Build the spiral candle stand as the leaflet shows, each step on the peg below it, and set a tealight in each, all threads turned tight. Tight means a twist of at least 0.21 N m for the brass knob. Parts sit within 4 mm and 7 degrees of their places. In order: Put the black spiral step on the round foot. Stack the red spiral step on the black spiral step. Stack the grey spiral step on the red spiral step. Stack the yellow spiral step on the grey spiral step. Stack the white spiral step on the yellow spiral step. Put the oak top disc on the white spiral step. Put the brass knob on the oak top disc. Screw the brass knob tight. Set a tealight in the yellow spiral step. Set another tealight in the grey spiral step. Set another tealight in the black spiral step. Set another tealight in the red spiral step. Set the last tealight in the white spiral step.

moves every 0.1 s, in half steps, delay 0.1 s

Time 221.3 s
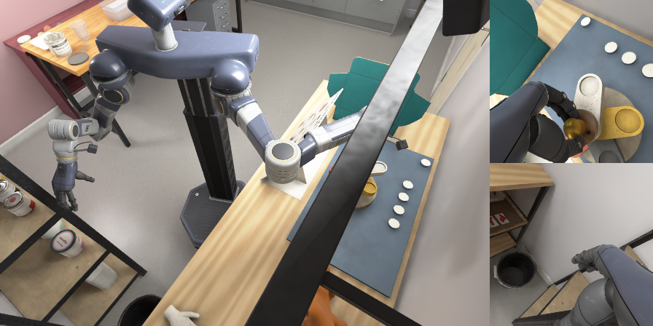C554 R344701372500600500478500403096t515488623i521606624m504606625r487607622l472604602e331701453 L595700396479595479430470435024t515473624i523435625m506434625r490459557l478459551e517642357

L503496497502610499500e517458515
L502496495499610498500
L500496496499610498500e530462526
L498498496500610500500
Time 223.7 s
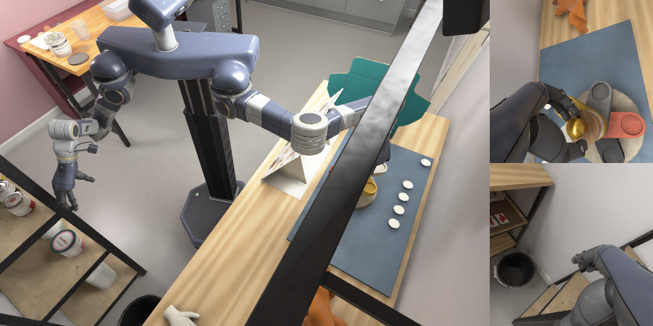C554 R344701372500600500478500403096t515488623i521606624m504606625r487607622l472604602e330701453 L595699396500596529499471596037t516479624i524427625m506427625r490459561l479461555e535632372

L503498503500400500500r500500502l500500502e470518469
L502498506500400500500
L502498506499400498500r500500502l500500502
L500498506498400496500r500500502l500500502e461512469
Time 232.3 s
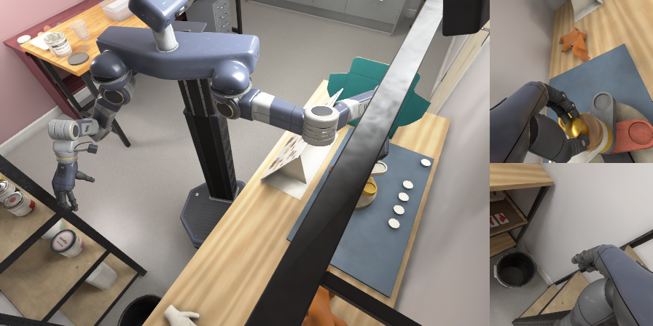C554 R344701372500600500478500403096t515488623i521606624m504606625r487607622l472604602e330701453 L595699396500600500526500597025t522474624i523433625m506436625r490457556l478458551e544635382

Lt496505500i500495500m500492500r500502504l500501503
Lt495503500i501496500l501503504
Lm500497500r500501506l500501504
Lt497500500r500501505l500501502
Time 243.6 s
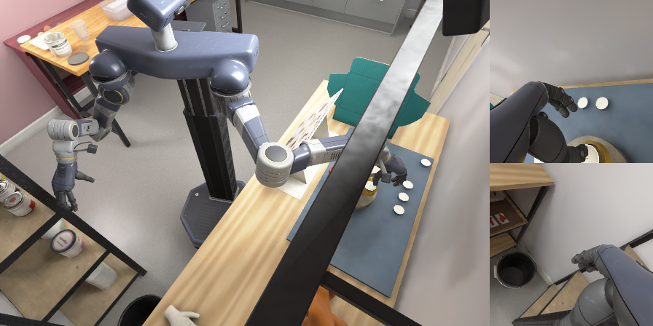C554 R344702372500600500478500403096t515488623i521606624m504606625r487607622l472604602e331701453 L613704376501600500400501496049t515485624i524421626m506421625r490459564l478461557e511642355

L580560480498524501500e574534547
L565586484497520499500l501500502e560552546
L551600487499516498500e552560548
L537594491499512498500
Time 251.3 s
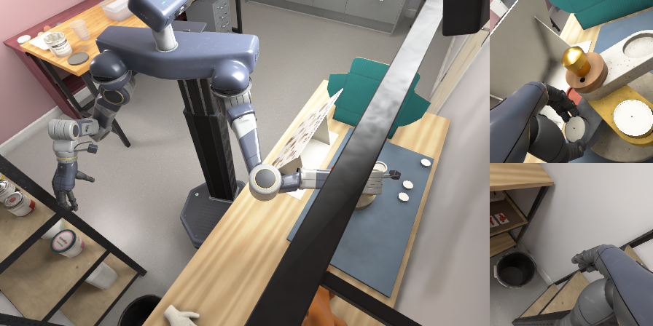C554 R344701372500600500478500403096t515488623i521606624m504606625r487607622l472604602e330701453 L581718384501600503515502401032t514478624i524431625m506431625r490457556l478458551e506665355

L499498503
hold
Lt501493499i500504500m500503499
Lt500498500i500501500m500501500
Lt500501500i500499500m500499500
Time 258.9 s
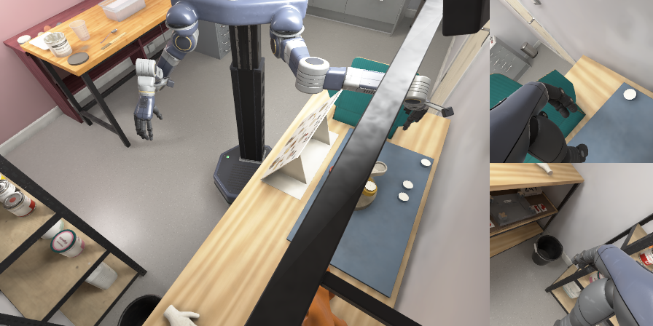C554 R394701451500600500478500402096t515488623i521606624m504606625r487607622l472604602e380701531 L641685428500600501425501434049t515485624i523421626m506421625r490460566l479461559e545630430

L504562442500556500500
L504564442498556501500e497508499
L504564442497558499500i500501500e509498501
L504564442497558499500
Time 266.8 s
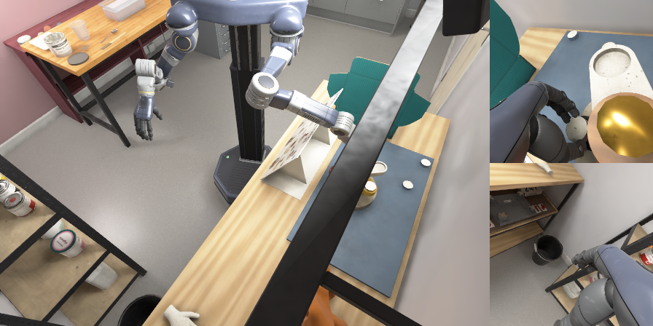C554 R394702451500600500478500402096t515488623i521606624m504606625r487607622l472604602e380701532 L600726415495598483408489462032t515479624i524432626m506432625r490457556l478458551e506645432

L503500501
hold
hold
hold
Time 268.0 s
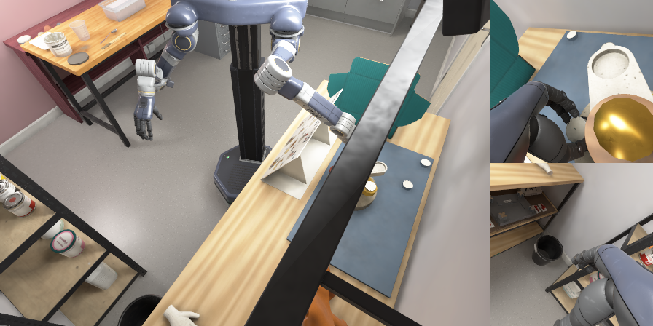C554 R394702450500600500478500402096t515488623i521606624m504606625r487607622l472604602e380701532 L600726415495598483408489462032t514479624i524432625m506432626r490457556l478458551e515629432

hold
L499506503499502498500
L500512504
L500512504
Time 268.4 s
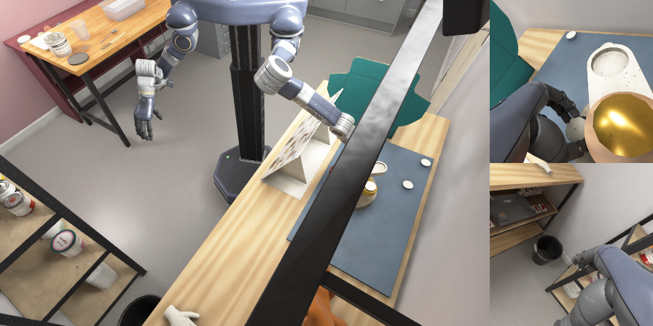C554 R394702450500600500478500402096t515488623i521606624m504606625r487607622l472604602e380701531 L600727415496598483408490463032t514479624i524432625m506432626r490457556l478458551e515629432

L502508504e495518498
L502506504
L502502504502502499500
L502500504504500498500t502491499i500506499
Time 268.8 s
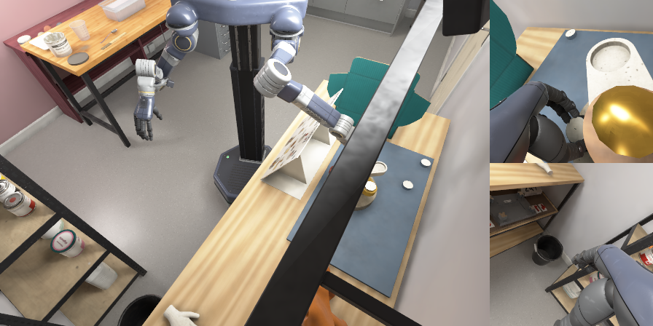C554 R394702450500600500478500402096t515488623i521606624m504606625r487607622l472604602e380701531 L600729415496599483408490463032t514479624i524432625m506432626r490457556l478458551e515632431

L501500502507500497500
L499502498516500496500
L498504494520500496500
L498506494517500495500
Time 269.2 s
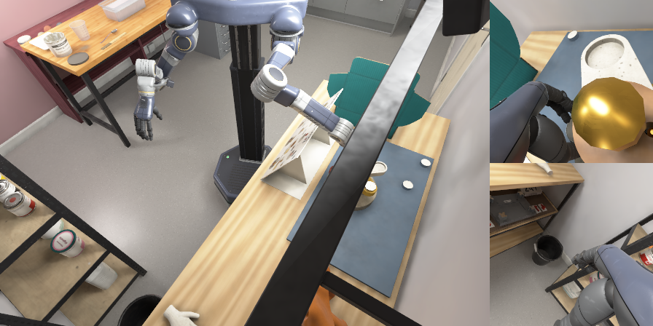C554 R394702451500600500478500402096t515488623i521606624m504606625r487607622l472604602e380701531 L600729415499600492407496462032t514479625i525432626m506432626r490457556l478458551e512637431

L498506496514500497500
L500504500
hold
hold
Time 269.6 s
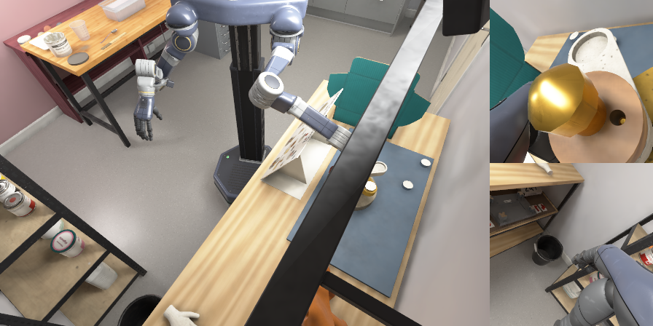C554 R394702450500600500478500402096t515488623i521606624m504606625r487607622l472604602e380701531 L600730415501600500407501462032t515479625i525432626m506432626r490457556l478458551e510644431

hold
Le502498499
Le510480498
Le520468496
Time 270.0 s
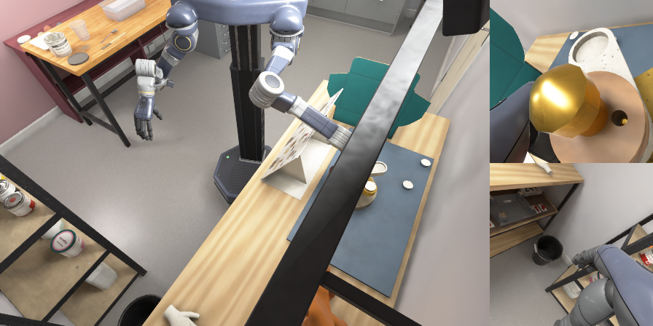C554 R394702450500600500478500402096t515488623i521606624m504606625r487607622l472604602e381701532 L600730415500600500407501462032t515479625i525432626m506432626r490457556l478458551e510643431

Le524464496
Le527464498
Le523468499
hold
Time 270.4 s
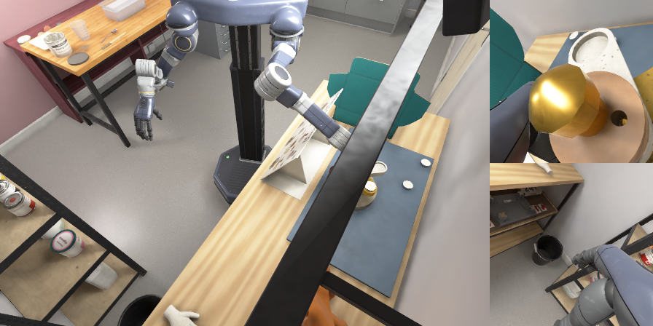C554 R394702451500600500478500402096t515488623i521606624m504606625r487607622l472604602e380702531 L600730415500600500407500462032t515479625i525432626m506432626r490457556l478458551e515635431

hold
hold
Li498506498
Lt501496499i499503499m500501499
Lt500501500i501500500m500499500
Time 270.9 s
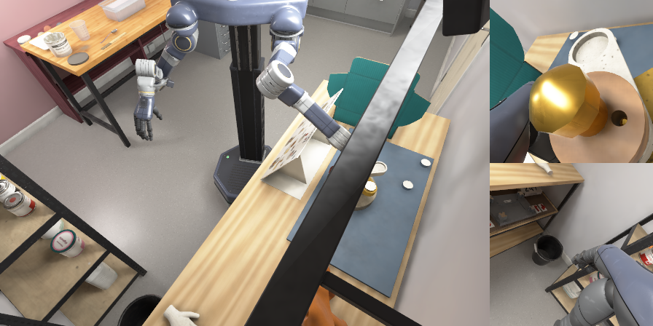C554 R394702450500600500478500402096t515488623i521606624m504606625r487607622l472604602e380701531 L600730415501600500407501462032t515479625i524432626m506432626r490457556l478458551e517633430

Lt500502500i501498500m500498500
Lt500503500i500497500m500497500
Lt500504500i500496500m500496500
Li500493500m500493500r500501502l500501502
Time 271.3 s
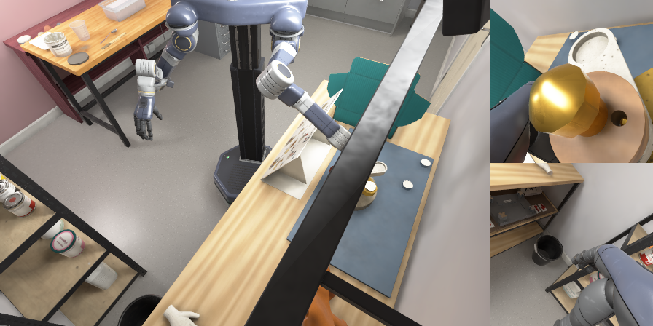C554 R394702450500600500478500402096t515488623i521606624m504606625r487607622l472604602e380701531 L600730415500600500407501462036t515481625i525430626m506430626r490457556l478458551e516633430

Lt500501500i499495500m500495500r500501504l500501503
Lt500499500r500503505l501502506
Li499500500r500501506l501501504
Ll500500502
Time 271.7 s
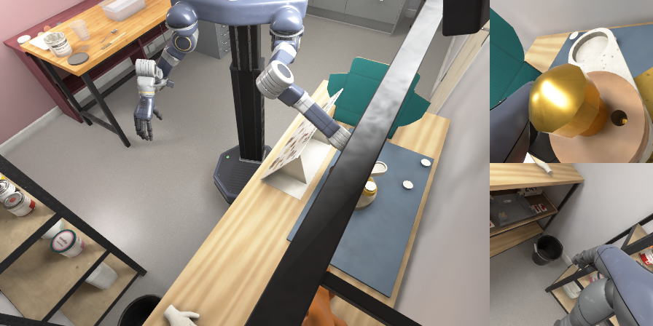C554 R394702450500600500478500402096t515488623i521606624m504606625r487607622l472604602e380701531 L600730415500600500407501462045t514484625i524424626m506424626r490459560l478460554e516633430

L501488502t500501500i500498500m500498500r500499503l500500502
L501472502t501500500i500499500m500499500r500500502e484494504
L501448502t500503500i500497500m500497500r500500502e475488508
L501426502l500500501e468486511
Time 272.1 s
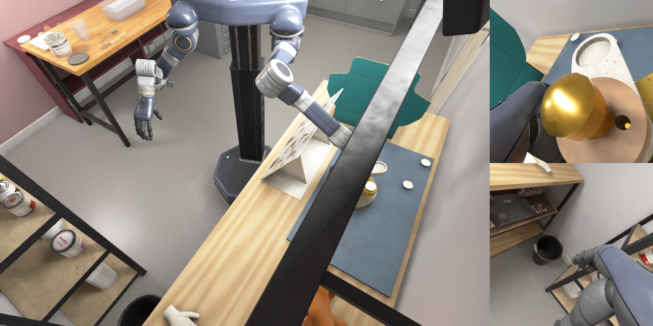C554 R394702450500600500478500402096t515488623i521606624m504606625r487607622l472604602e380701531 L600729415500600500407500462045t515483625i524423626m506423626r490459564l478460557e515632431

L504414500500502500500t500502500r500500501e466488512
L513412499500506500500l501500501e476490510
L537428491500514500500e507486501
L568450481500522500500e541494490
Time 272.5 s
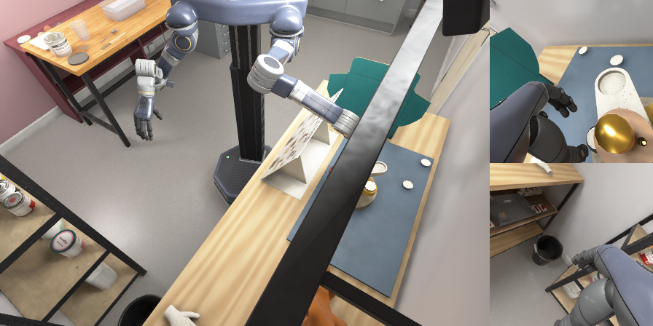C554 R394702451500600500478500402096t515488623i521606624m504606625r487607622l472604602e380701531 L601710414501600500407501464050t515485625i524421626m506421626r490459566l478460559e509629433

L594472472500532500500l500501501e573496483
L609492470500538500500e595492485
L609510470498538501500e608494490
L604526470498536501500e611504497
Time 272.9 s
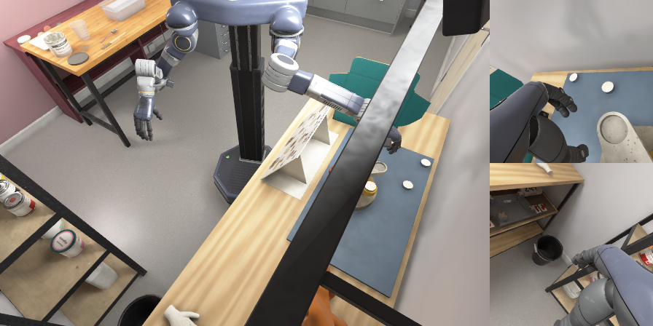C554 R394702450500600500478500402096t515488623i521606624m504606625r487607622l472604602e380701531 L620703408500600500401500486050t515486625i524421626m506421626r490459566l479461560e523627431

L594548472499534498500e609520503
L581570477499530498500e599544505
L571584479497526499500e589568507
L565592480497524499500
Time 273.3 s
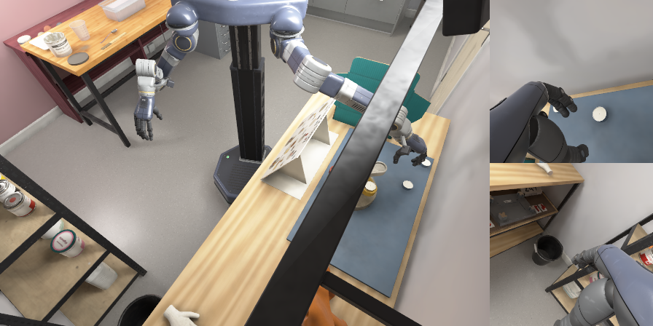C554 R394701451500600500478500402096t515488623i521606624m504606625r487607622l472604602e380702531 L641713402500600501401500511050t515486625i524421626m506421626r490459566l479461560e547631431

L552584485497520499500
L537562491497514499500
L519536494497508499500
L504514498
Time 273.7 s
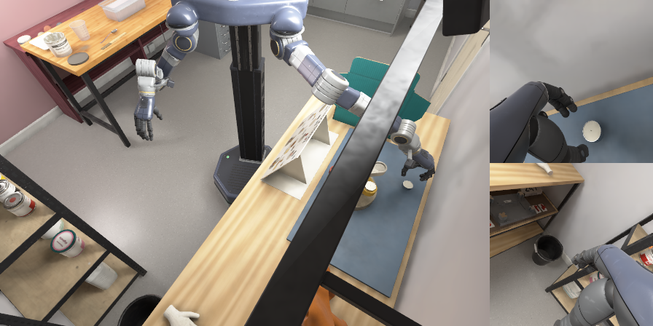C554 R395701450500600500478500402096t515488623i521606624m504606625r487607622l472604602e380702531 L653730398500600500404500526050t515486625i524421626m506421626r490459566l479461560e563646434

hold
hold
hold
hold
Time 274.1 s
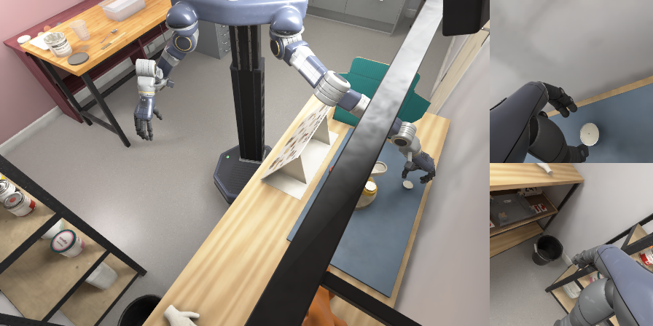C554 R394702450500600500478500402096t515488623i521606624m504606625r487607622l472604602e380702531 L653732398500600500404501527050t515486625i524421626m506421626r490459566l479461560e564648435

hold
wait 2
L497506503
L497516503
L499528503501500502500
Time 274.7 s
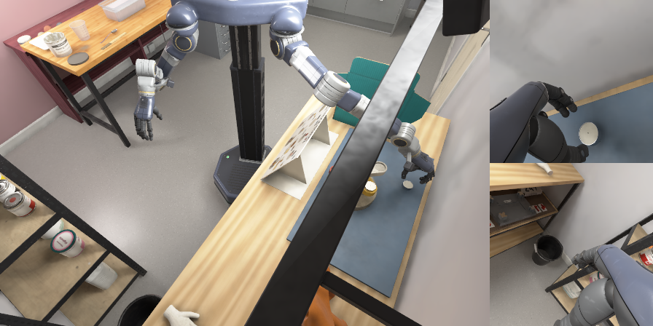C554 R394702450500600500478500402096t515488623i521606624m504606625r487607622l472604602e380702531 L653733398500600500404500527050t515486625i524421626m506421626r490459566l479461560e564648435

L501534502
L501532502e510524509
L499528503
L499520503
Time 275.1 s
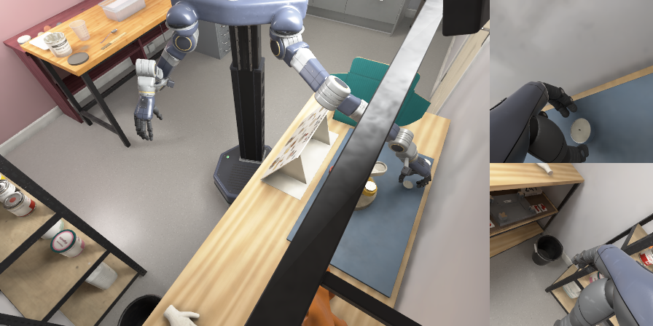C554 R394701450500600500478500402096t515488623i521606624m504606625r487607622l472604602e380702531 L654741398499600500404499527050t515486625i524421626m506421626r490459566l479461560e566654436

L497512503
L498502501
hold
hold
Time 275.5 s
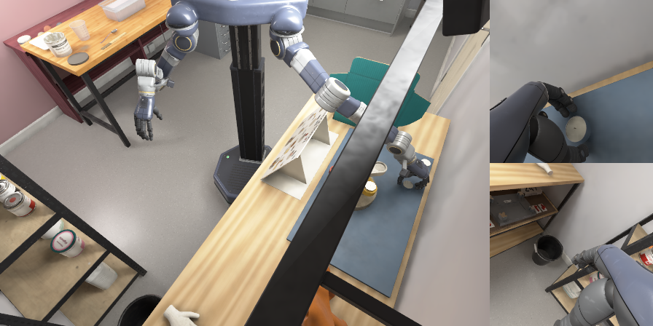C554 R394702450500600500478500402096t515488623i521606624m504606625r487607622l472604602e380702531 L653743398500600500404500527050t515486625i524421626m506421626r490459566l479461560e566656437

Lt500496500i500504500m500505500
Lt500495500i500505500
L499498503t500495500i500505500m500505500
Lt500495500i500506500m500505500
Lt500495500i500506500m500505500
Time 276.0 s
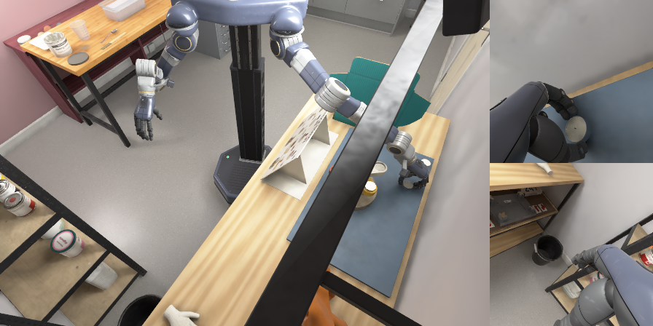C554 R394702450500600500478500402096t515488623i521606624m504606625r487607622l472604602e380702531 L653743398500600500404500527041t515481625i524425626m506426626r490459566l479461560e567656437

Lt500495500i500506500m500506500
Lt500500499i500501500m500506500
Lt500497499i500502499m500501499
Lt501492499i500504499m500502499r500500499l500499499
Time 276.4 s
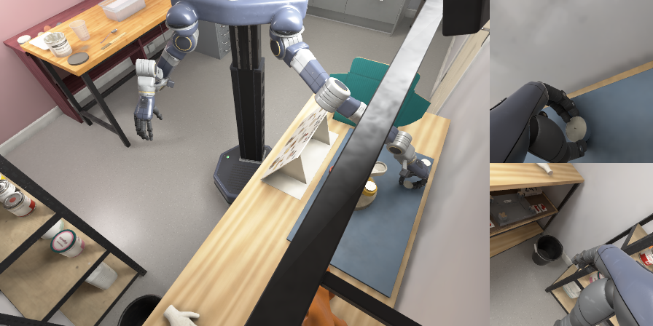C554 R394702450500600500478500402096t515488623i521606624m504606625r487607622l472604602e380701531 L653743398500600500404500527033t515479625i524430626m506431626r490459566l479461560e567656437

Lt501491499m500501499r500500497l501500497
Lm500502499l501500497
L499498503t500493499i499504499m500503499r500500497l501500497
Lr500500497l500500497
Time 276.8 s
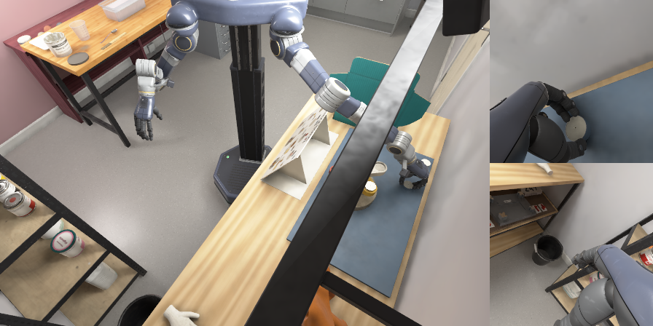C554 R394702450500600500478500402096t515488623i521606624m504606625r487607622l472604602e380702531 L653743398499600500404500527032t515478625i524430626m506430625r490459563l479461557e567656437

hold
Lr500500497l500499498
L499496503
L497484503t501492498r499499498l500499499
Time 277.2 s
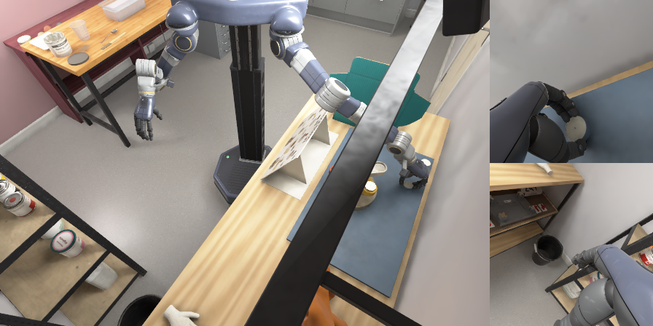C554 R394702450500600500478500402096t515488623i521606624m504606625r487607622l472604602e380702531 L653743398500600500404500527032t515478625i524431625m506431625r491460560l479461554e567657437

L495468509500496500500l500499499
L482452525498488501500r500499498l500499499
L466446549498478501500t500492499i499505499l500499499
L445456570496464502500m500504499r500499499e428438473
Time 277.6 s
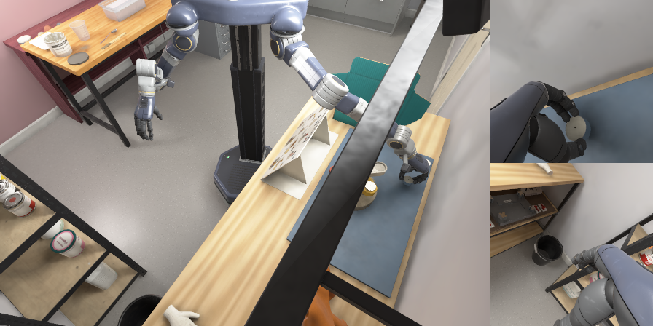C554 R395701450500600500478500402096t515488623i521606624m504606625r487607622l472604602e380702531 L651736401499600499402499521032t515477624i524430625m506431625r490458558l478459553e563651435

L428468588494454502500t500491499r499499499l500500499e418448475
L418474590494448502500l500500499e407472478
L413474583496444502500r500499499e395492482
L409472568496442502500e390508489
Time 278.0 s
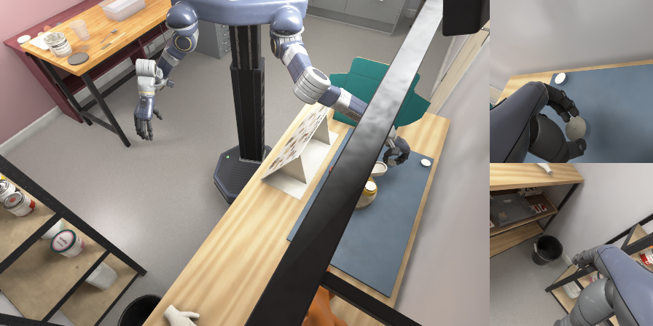C554 R394701451500600500478500402096t515488623i521606624m504606625r487607622l472604602e380701531 L635729419499600495401498486032t515477625i524430625m506431625r490458557l478459552e545639429

L404470550494440500500e384518498
L398472527493438499500e384528507
L395472502495438498500e394524516
L395474476496440500500e411524519
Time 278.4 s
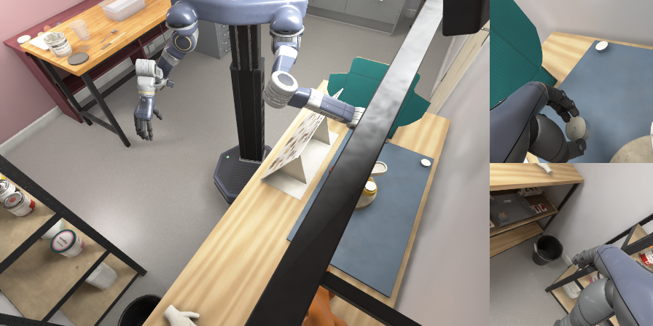C554 R394701450500600500478500402096t515488623i521606624m504606625r487607622l472604602e380701531 L617724427503599490414497449032t515477625i524430625m506431625r490457556l478459551e521642429

L396474458496442500500e430520520
L400474442497444497500e452512515
L406478435497448497500e474508511
L416488437497454499500e493506503
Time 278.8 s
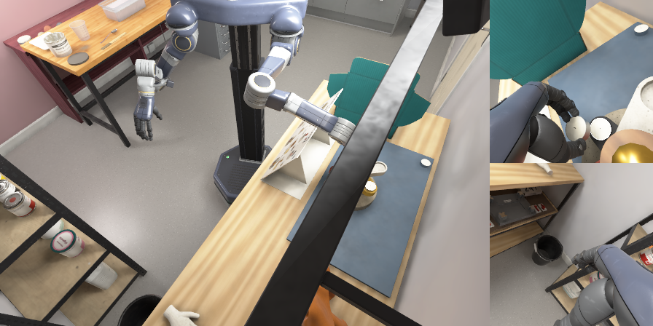C554 R394702451500600500478500402096t515488623i521606624m504606625r487607622l472604602e380702531 L591717417510599489448496415032t515477625i524430625m506431625r490457556l478459551e504645433

L431500444499462498500e507510497
L460512465499478498500e509512496
L484520487500490500500e509512496
L495514498
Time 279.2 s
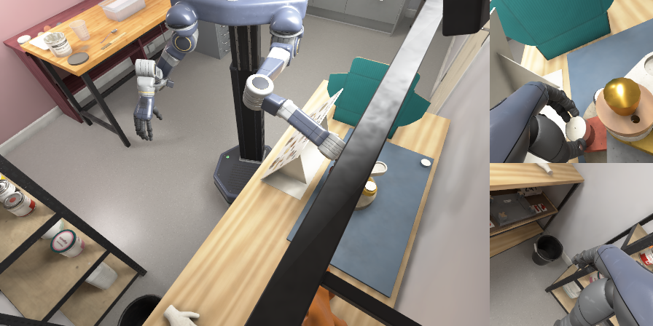C554 R394702450500600500478500402096t515488623i521606624m504606625r487607622l472604602e380702531 L579717408515598490468496405032t515477625i524430625m506431625r490457556l478459551e503647434

hold
hold
hold
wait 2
L503500501
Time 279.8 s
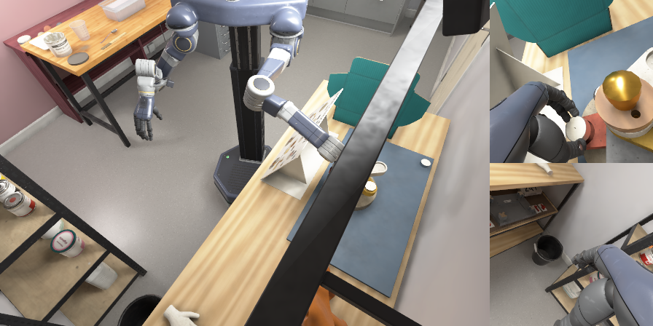C554 R394702451500600500478500402096t515488623i521606624m504606625r487607622l472604602e380702531 L579719407514599491469496405032t515477625i524430625m506431625r490457556l478459551e504648433

L504500500
hold
hold
hold
L501506502
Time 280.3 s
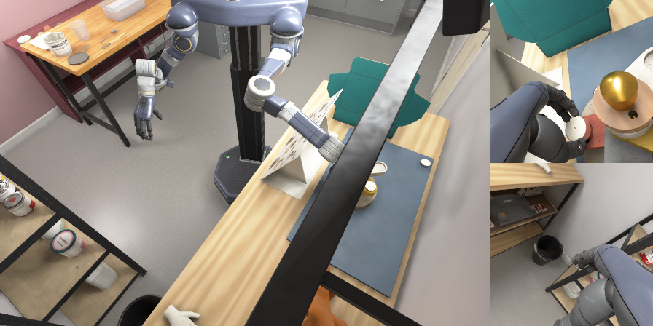C554 R394702450500600500478500402096t515488623i521606624m504606625r487607622l472604602e380702531 L579719407514599491469496405032t515477625i524430625m506431625r490457556l478459551e504648433

L502514504
L502516504
L501512502
L499506503
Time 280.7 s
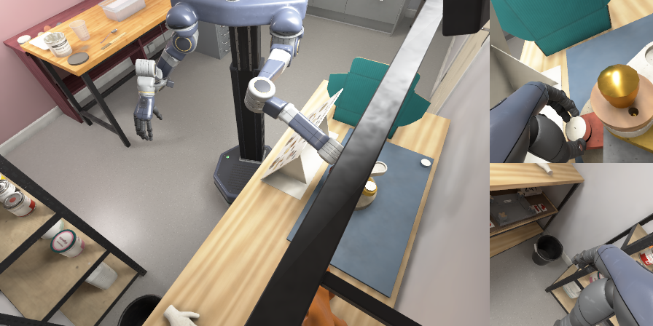C554 R394702450500600500478500402096t515488623i521606624m504606625r487607622l472604602e380702531 L579722407514599491469496405032t515477625i524430625m506431625r490457556l478459551e504650433

L498500505
L497500503502502504500
L501500502504502509500
L504502500508500514500
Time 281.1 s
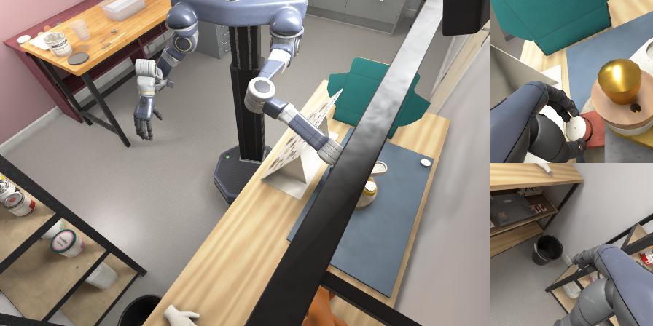C554 R394702451500600500478500402096t515488623i521606624m504606625r487607622l472604602e380702531 L578723407513599491469496405032t515477625i524430625m506431625r490457556l478459551e504650433

L507504497511500517500
L507506497511500515500e548498485
L506506500507500512500
hold
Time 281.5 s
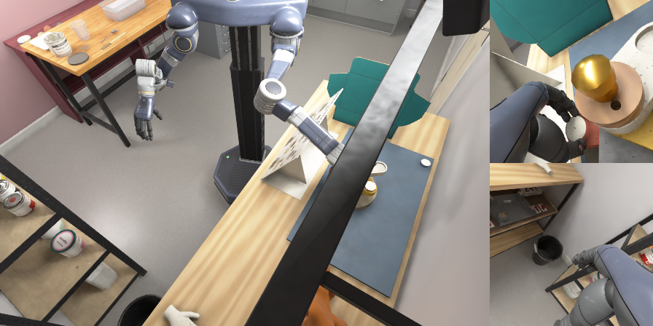C554 R394702450500600500478500402096t515488623i521606624m504606625r487607622l472604602e380702531 L579724407501600499469500405032t515477625i524430625m506431625r490457556l478459551e513650431

L499500503501500502500
L499500503
hold
hold
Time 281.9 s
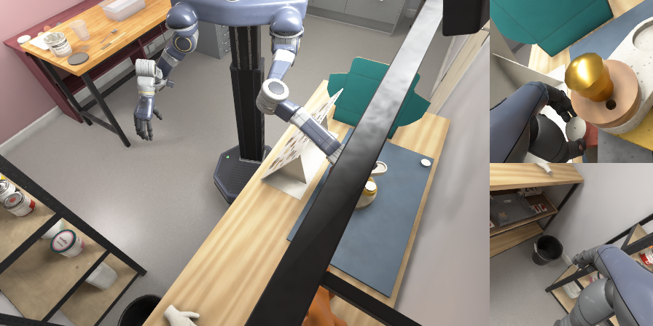C554 R394702451500600500478500402096t515488623i521606624m504606625r487607622l472604602e380702531 L579725407499600500469500405032t515477625i524430625m506431625r490457556l478459551e515650430

hold
Lt500495499i500503499m500502499
Lt501500500i500500501m500501500
Lt500502500i500498500m500498500
Lt500503500i500497500m500497500
Lt500503500i500496500m500496500
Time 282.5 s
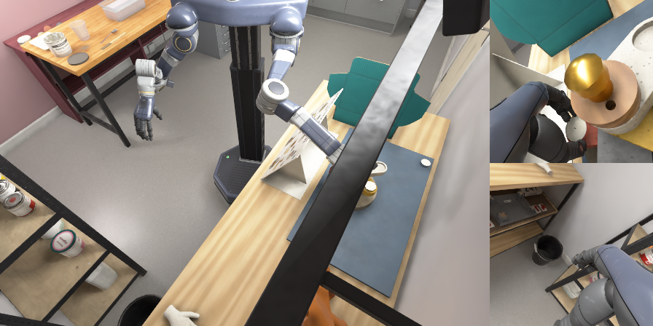C554 R394702450500600500478500402096t515488623i521606624m504606625r487607622l472604602e380702531 L579724407499600500469500405034t515479625i524430626m506430626r490457556l478459551e515650430

Lt500503500i500496500m500495500r500501502l500500501
Lr500502504l500501504
Lr500501504l500501503
Lr500501504l501502505
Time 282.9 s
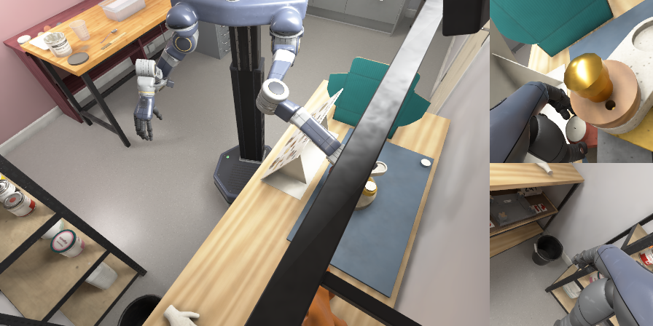C554 R394702450500600500478500402096t515488623i521606624m504606625r487607622l472604602e380702531 L579725407499600500469500405042t515482625i524425626m506425625r490458558l478459552e515650430

Lr500500504l501500503
L501492502t500502500i500498500m500498500l500500503
L501478502r500500502l500500502
L509464511500502500500t500503500i500497500m500497500r500500502
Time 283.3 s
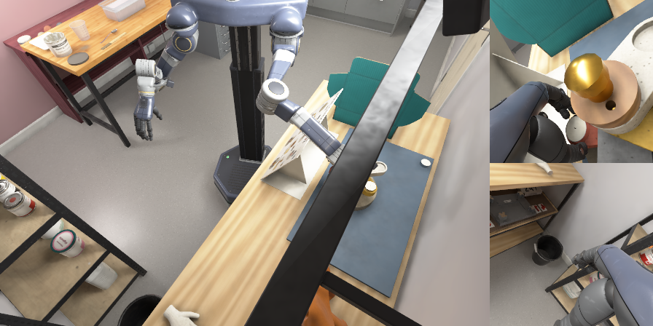C554 R394702450500600500478500402096t515488623i521606624m504606625r487607622l472604602e380702531 L579724407499600500469500405043t515483625i524425626m506424625r490459563l478460557e515649430

L522454528499508498500
L542460550498518496500i500498500r500501501l501500501e480476504
L565480575498526496500r500501501e483484505
L579496586498532494500e488496503
